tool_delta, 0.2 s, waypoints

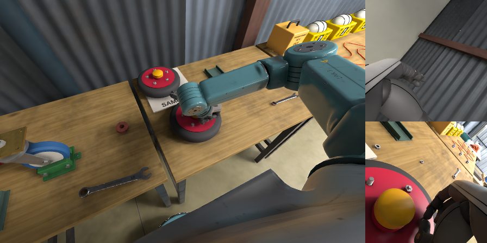R 99 479 352, 0 100 0, 82 0 58, 0, tips 18 38 104, 19 57 106, 7 43 72. L -552 -97 72, -35 -2 94, 90 26 34, 96, tips 15 12 123, 21 -106 124, 4 -106 125. Base. Head -25 54. Camera 534, 0 81 59, 100 0 0

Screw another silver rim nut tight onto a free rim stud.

R501501500500500445501t500497500i499502500m500500501 L500500500
